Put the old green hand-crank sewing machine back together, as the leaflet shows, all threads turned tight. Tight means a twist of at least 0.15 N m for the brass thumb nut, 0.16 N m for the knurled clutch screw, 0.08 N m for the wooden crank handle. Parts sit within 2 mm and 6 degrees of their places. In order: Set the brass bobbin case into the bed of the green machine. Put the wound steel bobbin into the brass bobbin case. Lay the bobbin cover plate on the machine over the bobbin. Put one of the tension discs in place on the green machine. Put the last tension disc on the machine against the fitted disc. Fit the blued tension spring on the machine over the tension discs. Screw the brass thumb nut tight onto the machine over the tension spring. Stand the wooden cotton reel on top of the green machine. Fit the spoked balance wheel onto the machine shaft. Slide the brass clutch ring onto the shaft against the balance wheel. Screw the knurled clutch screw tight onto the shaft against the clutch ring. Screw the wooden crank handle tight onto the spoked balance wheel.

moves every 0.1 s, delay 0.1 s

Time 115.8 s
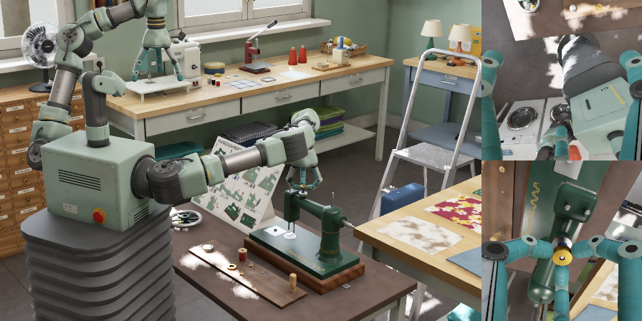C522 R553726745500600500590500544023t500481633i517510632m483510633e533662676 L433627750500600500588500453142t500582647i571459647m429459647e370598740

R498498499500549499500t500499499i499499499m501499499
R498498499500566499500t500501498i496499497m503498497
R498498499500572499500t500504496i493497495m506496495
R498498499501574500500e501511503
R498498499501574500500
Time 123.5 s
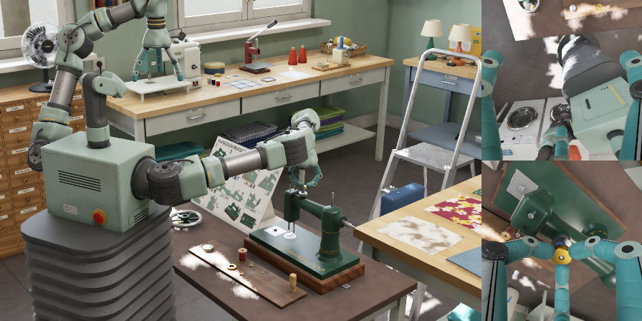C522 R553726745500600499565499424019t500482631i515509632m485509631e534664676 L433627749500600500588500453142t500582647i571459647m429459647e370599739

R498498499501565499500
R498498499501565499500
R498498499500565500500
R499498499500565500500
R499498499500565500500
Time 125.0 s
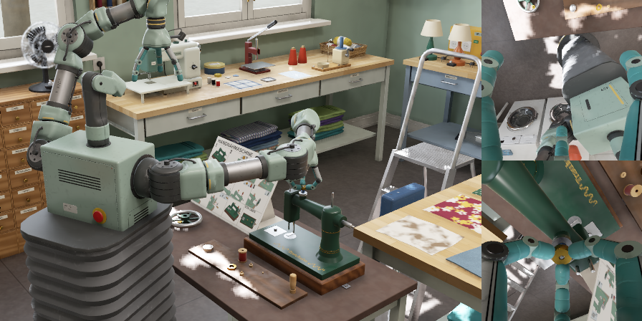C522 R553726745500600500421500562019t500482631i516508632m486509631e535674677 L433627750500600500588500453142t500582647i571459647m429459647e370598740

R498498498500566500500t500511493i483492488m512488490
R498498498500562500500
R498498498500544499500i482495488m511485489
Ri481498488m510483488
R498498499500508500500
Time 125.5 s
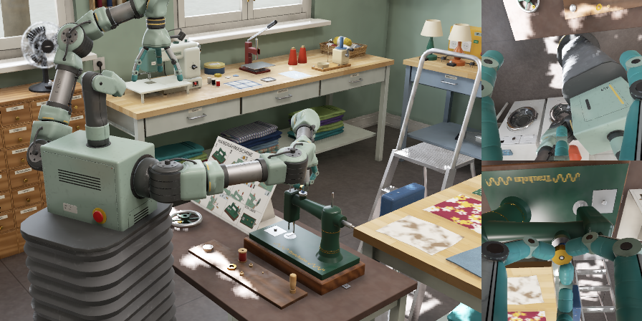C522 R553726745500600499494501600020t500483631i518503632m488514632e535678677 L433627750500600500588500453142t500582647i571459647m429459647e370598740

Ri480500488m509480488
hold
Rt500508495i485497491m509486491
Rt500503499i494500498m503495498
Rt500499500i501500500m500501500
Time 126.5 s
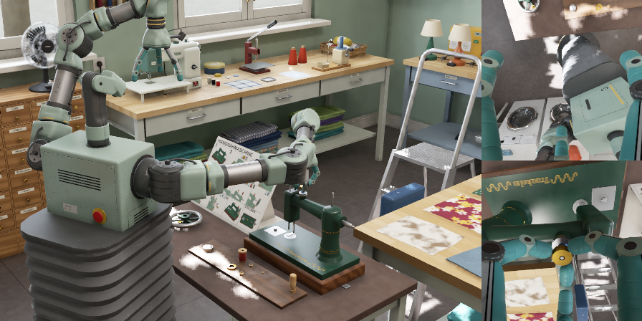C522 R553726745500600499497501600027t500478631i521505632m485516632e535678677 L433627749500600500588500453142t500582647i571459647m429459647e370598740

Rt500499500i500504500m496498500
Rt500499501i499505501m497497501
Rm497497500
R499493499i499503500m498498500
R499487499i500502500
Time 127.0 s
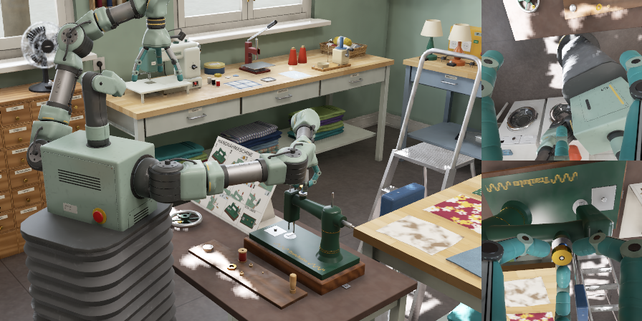C522 R553726745500600499497501600031t500476632i521510633m480513632e535678677 L433627749500600500588500453142t500582647i571459647m429459647e370598740

R498479499
R498475499
R498480500
hold
hold
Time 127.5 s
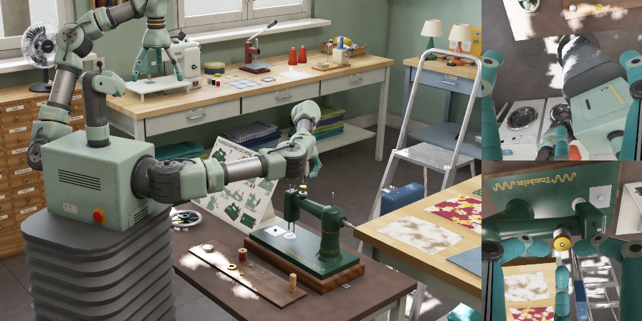C522 R553718745500600499497501600032t500476632i521512633m479512632e534673678 L433627749500600500588500453142t500582647i571459647m429459647e370598740

hold
hold
Rt500498502i502501502m498501502
Rt500486510i512507510m487507510
Rt500464516i531518516m469517516
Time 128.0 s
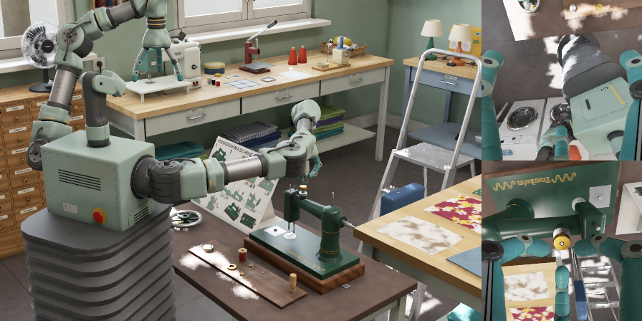C522 R553718745500600499497501600034t500475634i522512634m479513633e534673678 L433627750500600500588500453142t500582647i571459647m429459647e370598740

Rt500451513i541524513m458523513
Rt500461505i538522505m462521505
Rt500475498i524514498m476514498
Rt500488497
hold
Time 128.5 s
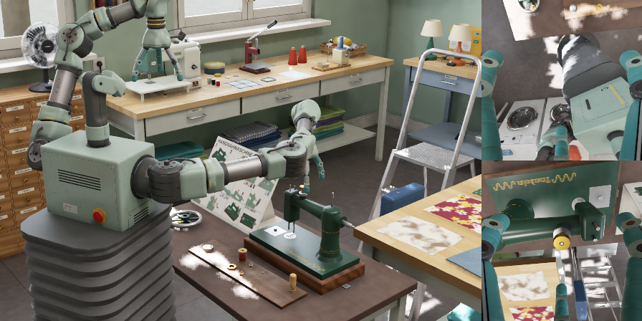C522 R553718745500600499497501600142t500422648i569540648m431539647e534673678 L433627750500600500588500453142t500582647i571459647m429459647e370598740

hold
R485495495500494500500t500512500i493496500m507496500
R470492491500488500500t500515500i490494500m511494500
R452494483500482500500i490495500m510494500
R441500478500478500500t500507500i491495500m510495500
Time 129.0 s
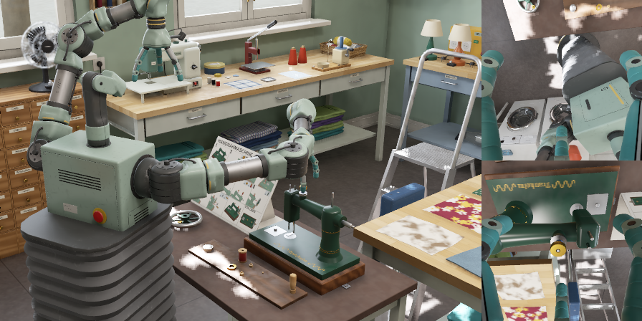C522 R547717743500600499489501599126t500430647i563536647m438536647e535673676 L433627750500600500588500453142t500582647i571459647m429459647e370598740

R438517476500476500500t500505500i491495500m510494500
R441533479500475501500t500505500i491495500m510494500
R448550485500474501500t500505500i491495500m510494500
R454558491500474501500t500506500i491495500m510494500
R458563495500474501500t500507500i491494500m510494500
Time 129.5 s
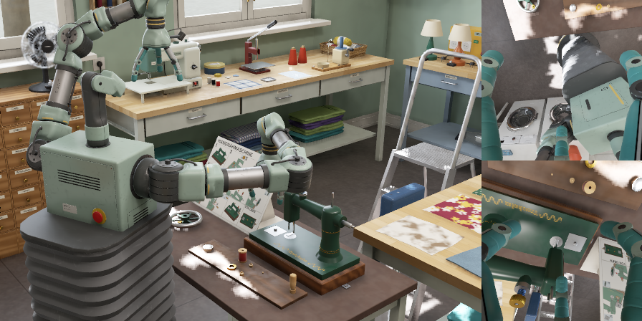C522 R523729735501600500454500589101t500438647i550529647m452528647e537680668 L433627749500600500588500453142t500582647i571459647m429459647e370598740

R459563497500474501500t500508500i491494500m510494500
R459562497500475501500t500508500i490494500m510494500
R461559496500476501500t500508500i490494500m510494500
R467549497500480500500t500508500i489494500m511494500
R475537497500484500500t500511500i489494500m510494500
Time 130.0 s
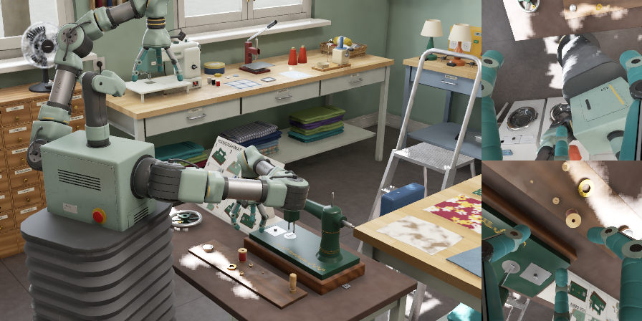C522 R506757734500600500424500565071t500450647i536521647m466519647e535696670 L433627750500600500588500453142t500582647i571459647m429459647e370598740

R485522499t500512500i490495500m505497500
R492509499t500512500i494497500m504498500
Rt500512500
Rt500505498i492495497m508495497
Rt500503500i499499500m501499500
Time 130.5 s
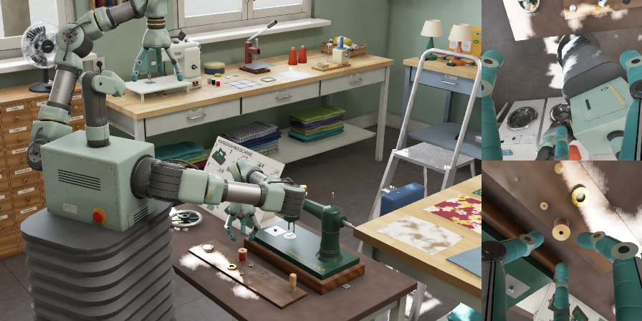C522 R501765734500600500417500556045t500468647i526515647m474515647e533702672 L433627749500600500588500453142t500582647i571459647m429459647e370598740

R499500499t500504499i495497498m505497498
R499508499t500502501i503502501m497502501
R500517500500499500500t500503499i497498499m503498499
R499524500t500500501i503502501m497502501
R499526500
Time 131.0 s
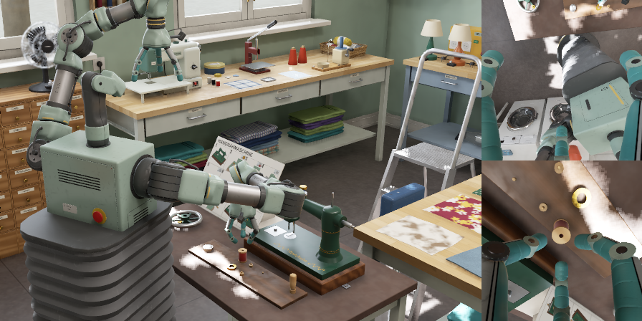C522 R501769734500600500417500556037t500471646i522513646m478513646e532704672 L433627749500600500588500453142t500582647i571459647m429459647e370598740

R499525500
R499523500
R499518499
R499512499501500500500
R499506499
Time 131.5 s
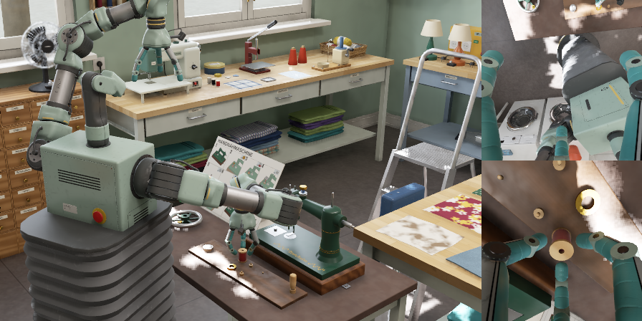C522 R501779734500600499417500556041t500471647i525514647m475514646e530710671 L433627750500600500588500453142t500582647i571459647m429459647e370599740

hold
hold
hold
Rt500505500i496498500m503498500
Rt500506500i496497500m504498500
Rt500506500i496497500
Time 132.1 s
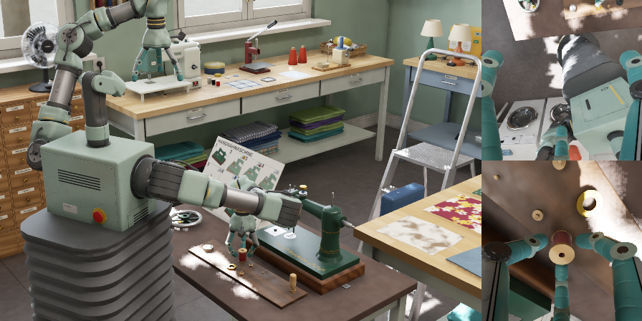C522 R501781734500600500417499556038t500473647i524514647m476514646e530711671 L433627749500600500588500453142t500582647i571459647m429459647e370598740

Rt500506500i495497500m504498500
Rt500506500i495498500m504498500
Rt500506500i495498500m504498500
Rt500506500i495497500m504498500
Rt500502499i498498499m502499499
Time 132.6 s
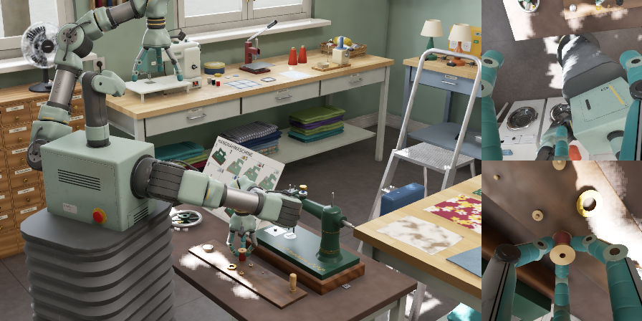C522 R501781734500600500417499556025t500482647i518511647m481511647e530711671 L433627749500600500588500453142t500582647i571459647m429459647e370599740

Rt500505497i494496497m506496497
Rt500506496i492495495m507495496
Rt500506497i493496496
hold
R499498500m506497498
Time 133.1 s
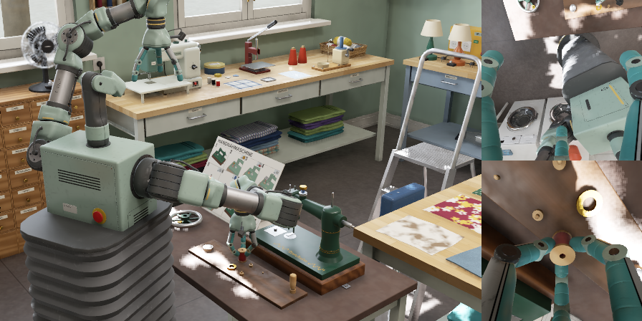C522 R501781734500600500417499556022t500482646i517510646m482510646e530711671 L433627750500600500588500453142t500582647i571459647m429459647e370599740

R499494500
R499488500
R501479499
R506471498
R519462494
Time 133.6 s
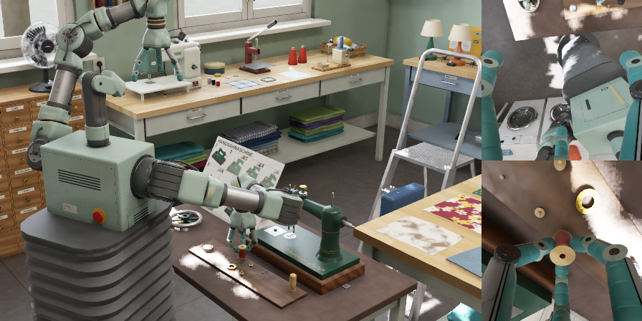C522 R501776734500600500417499556023t500482646i517510646m482511646e531709671 L433627750500600500588500453142t500582647i571459647m429459647e370599740

R532456491500500499500
R541451489
R545448490
R547447490
R547446490
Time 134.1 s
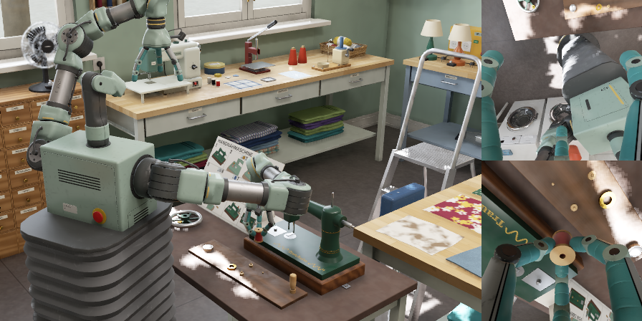C522 R517757730500600500417500556023t500482646i517510646m482511646e536697663 L433627749500600500588500453142t500582647i571459647m429459647e370598740

R546446490
R546446490
R546447490
R546447490
R546447490
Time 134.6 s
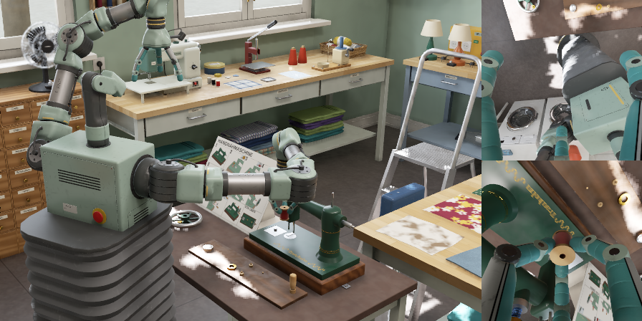C522 R538734726500600500417500556023t500482646i517510646m482511646e539683656 L433627749500600500588500453142t500582647i571459647m429459647e370599740

R546446490
R547446490
R546447491
R545449491
R543453490
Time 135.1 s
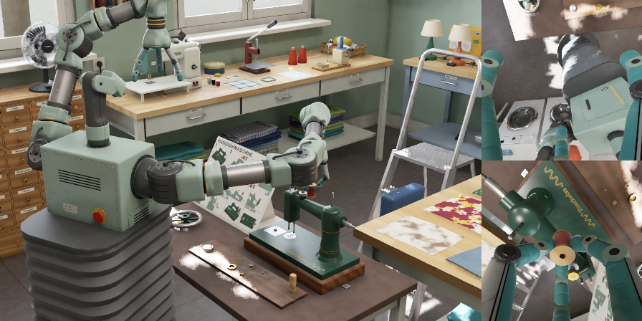C522 R559711721500600500417499556023t500482646i517510646m482511646e539669655 L433627749500600500588500453142t500582647i571459647m429459647e370599740

R538463490
R531475491
R519486494
hold
hold
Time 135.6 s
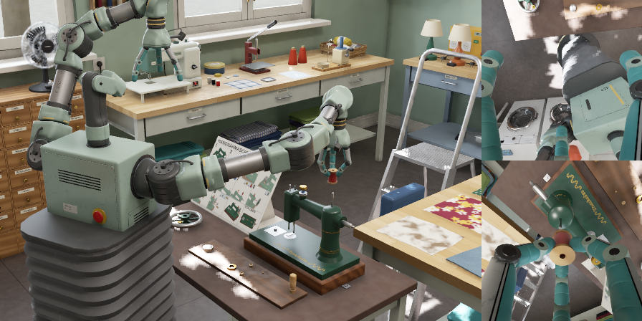C522 R574699718500600500417500556023t500482646i517510646m482511646e537659660 L433627749500600500588500453142t500582647i571459647m429459647e370599740

hold
R498498499500500499500
Rt500505498m507496497
hold
R498500500
R499509500
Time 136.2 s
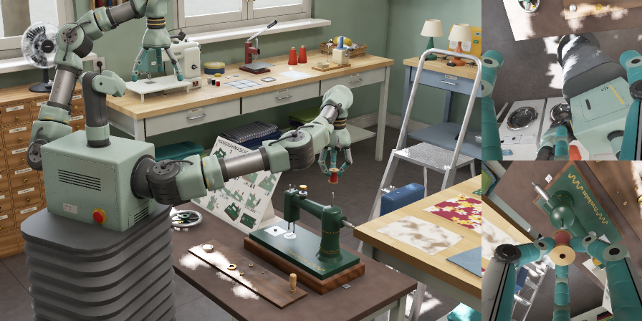C522 R574699718501600500417500556022t500482646i517510646m482511646e537659660 L433627749500600500588500453142t500582647i571459647m429459647e370598740

R499519499
R499526499
R499528499
R499529499
R498529499
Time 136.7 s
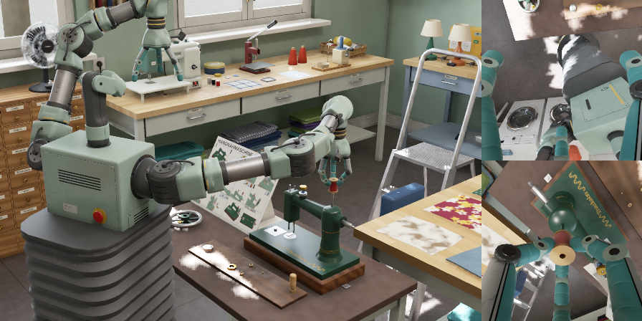C522 R574708718501600500417501556022t500482646i517510646m482511646e538664659 L433627749500600500588500453142t500582647i571459647m429459647e370599740

R498528499
R498526499
R498520499
R498513499
R498505500
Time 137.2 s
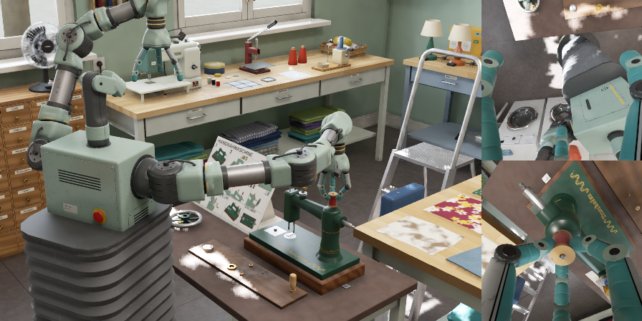C522 R574720718501600500417501556022t500482646i517510646m482511646e539671657 L433627750500600500588500453142t500582647i571459647m429459647e369599740

hold
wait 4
R498499499t500504499i495497499m505497498
Rt500501499i498499499m502499499
Rt500499500i501500500m499500500
Rt500498500i502501500m498501500
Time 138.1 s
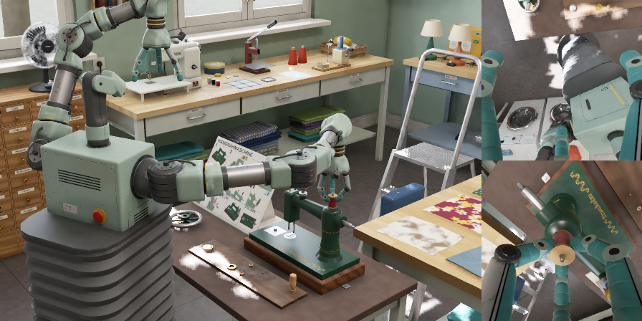C522 R574721718501600500417500556023t500482647i517510646m482511646e539672657 L433627749500600500588500453142t500582647i571459647m429459647e370599740

Rt500497500i503502500m497502500
Rt500496500i504502500m496502500
Rt500491500i506503500m494504500
Ri505503500m496502500
hold
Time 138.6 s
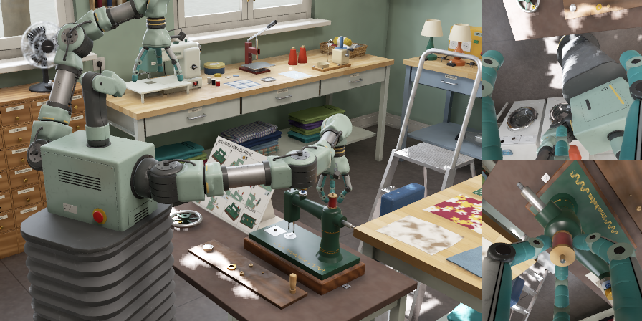C522 R574722718501600500417500556036t500474647i522513646m477514646e539672656 L433627749500600500588500453142t500582647i571459647m429459647e370599740

hold
hold
R499493500
R498487500
R497476500
R493469501
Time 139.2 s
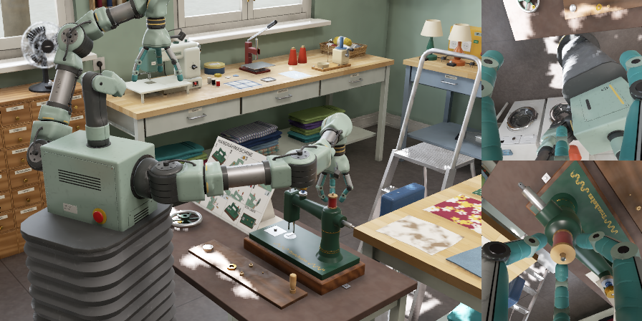C522 R574720718501600500417500556041t500471647i525514646m475514646e539671657 L433627749500600500588500453142t500582647i571459647m429459647e370599740

R477470506
R458478512
R443496517
R437511520
R434523520
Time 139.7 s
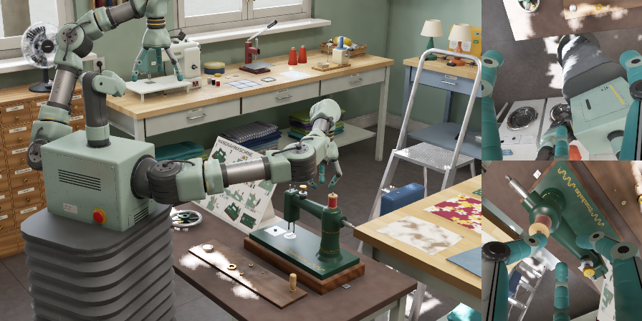C522 R563711722501600500417501556041t500471647i525514646m475514646e538667657 L433627749500600500588500453142t500582647i571459647m429459647e369598740

R434526521500500501500
R433527521
R433526521
R433526521
R433526521
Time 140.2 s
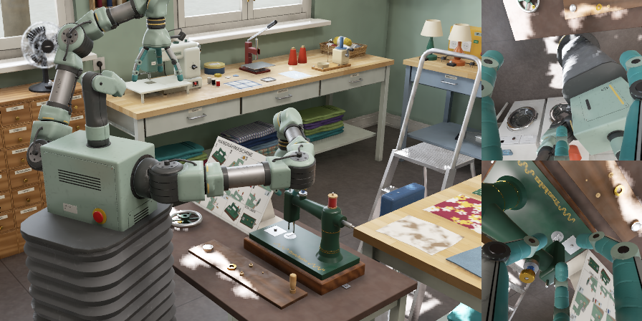C522 R535722732501600500417501556041t500471647i525514646m475514646e538675662 L433627750500600500588500453142t500582647i571459647m429459647e370599740

R433527521
R434527521
R434527521
R434526521
R435525520
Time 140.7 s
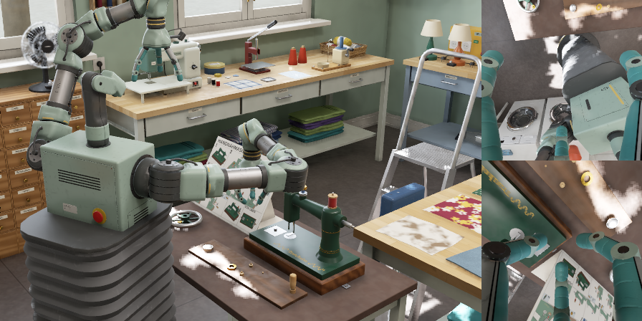C522 R506734742501600500417501556041t500471647i525514646m475514646e534685678 L433627750500600500588500453142t500582647i571459647m429459647e370598740

R438524519
R448521516
R461517512
R477510507
hold
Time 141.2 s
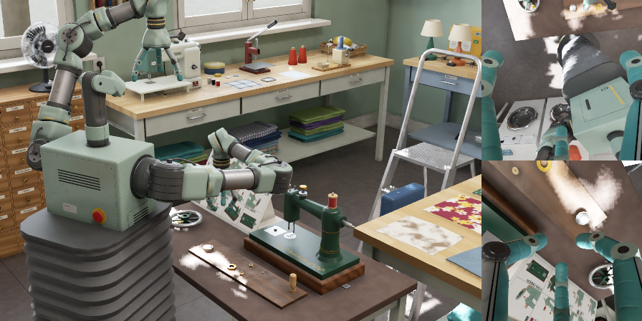C522 R482745750501600500417501556041t500471647i525514646m475514646e524694695 L433627750500600500588500453142t500582647i571459647m429459647e370598740

hold
hold
hold
hold
R498498499
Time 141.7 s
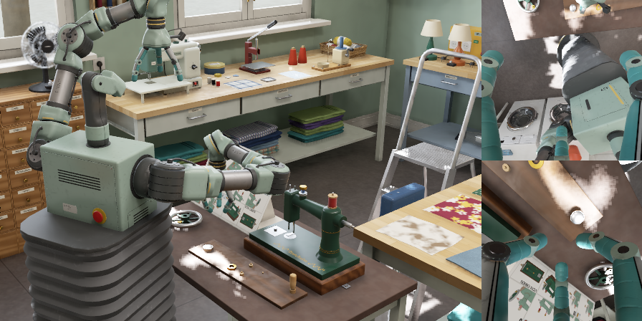C522 R480746751500600500417500556041t500471647i525514646m475514646e523696697 L433627749500600500588500453142t500582647i571459647m429459647e370598740

B502504505
B509514518
B516527533
B520535542
B519534540
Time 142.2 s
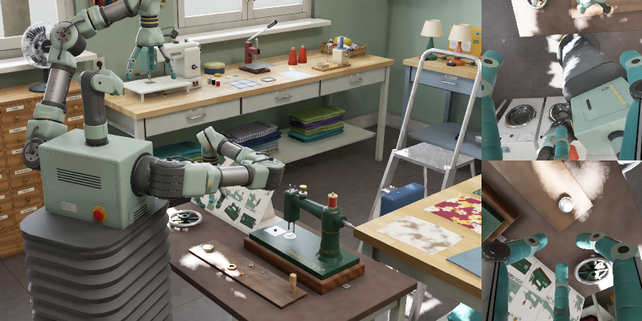C522 R470746763500600501413499550041t500471647i525514646m475514646e517696710 L424627757499600501591501459142t500582647i571459647m429459647e362599745

B514524529
B506510513
hold
hold
hold
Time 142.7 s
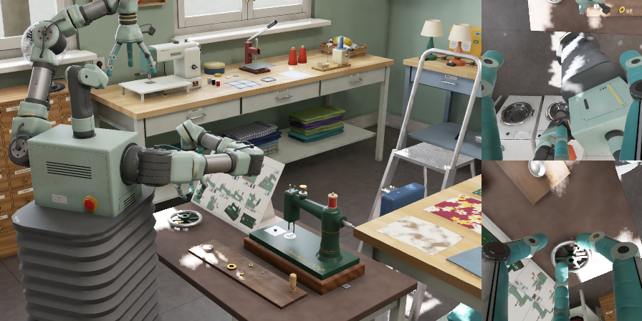C522 R456746777501600500410501544041t500471647i525514646m475514646e507695729 L410627769500600500594500466142t500582647i571459647m429459647e349598750

hold
hold
hold
R498499499500500500500
hold
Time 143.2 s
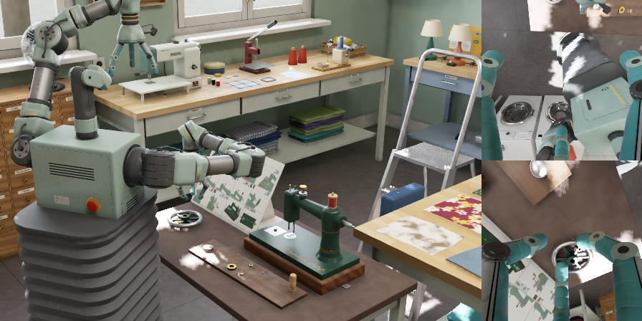C522 R455746778501600500410501544041t500471647i525514646m475514646e506696730 L409628771500600499594500466142t500582647i571459647m429459647e349599751

hold
hold
hold
L497500502
R497501501 L496502501
